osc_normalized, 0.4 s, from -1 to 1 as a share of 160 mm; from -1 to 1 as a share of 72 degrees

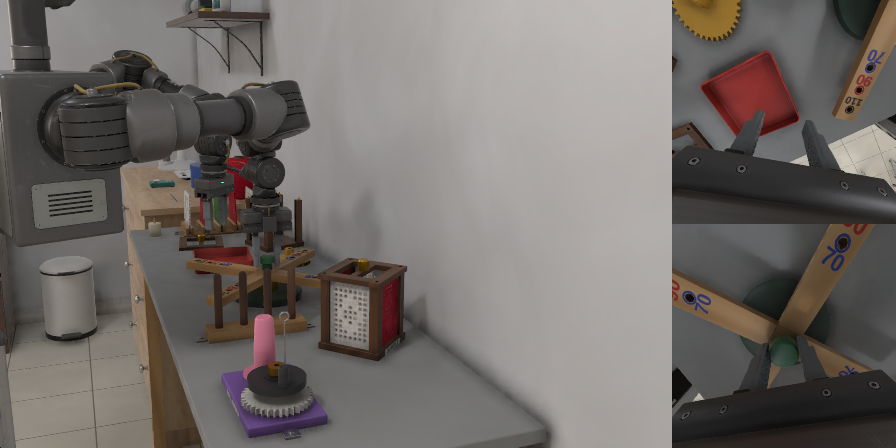R 533 21 87, 0 0 -100, 94 -35 0, 34. L 530 261 132, 0 0 -100, -88 -48 0, 50. Base. Camera -291 -1338 541, 59 78 -23, 80 -60 0

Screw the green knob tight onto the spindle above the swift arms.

[-0.004, -0.001, -0.002, -0.002, 0.000, -0.469, 0.52, 0.000, 0.000, 0.000, 0.000, 0.000, 0.000, 0.08, 0.000, 0.000, 0.000]
